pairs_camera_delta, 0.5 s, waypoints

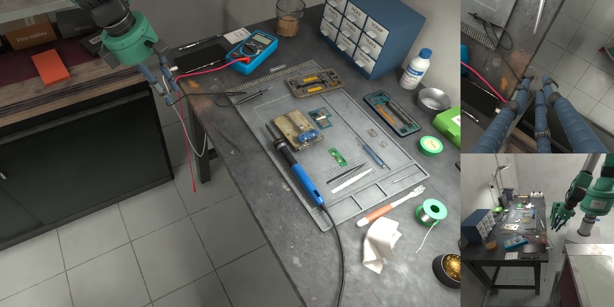R -156 -154 823, 31 52 80, 14 81 -57, 28. Camera 1395, 0 -58 -81

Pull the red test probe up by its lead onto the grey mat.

position x=-49 y=+45 z=+85 rotation rx=+12.7 ry=+12.5 rz=+9.9
